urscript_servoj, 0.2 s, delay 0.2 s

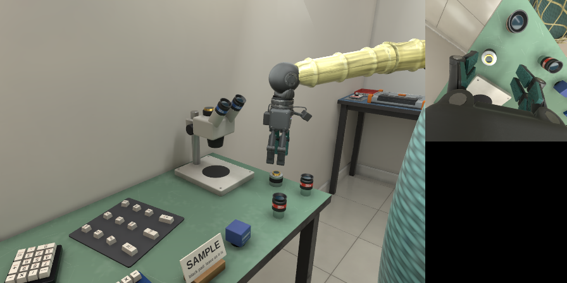R joints 105 52 75 122 -82 -81 33, 611 -165 108, -2 5 -100, -59 81 5, 77. Torso joints 514. Camera 41 452 465, 78 -52 -35, -56 -83 -2
servoj([1.8371, 0.9037, 1.3152, 2.1369, -1.4225, -1.4064, 0.5720])
rq_move(79)
set_torso([0.514])

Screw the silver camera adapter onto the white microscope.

servoj([1.8023, 0.9074, 1.3495, 2.1318, -1.4731, -1.4524, 0.5471])
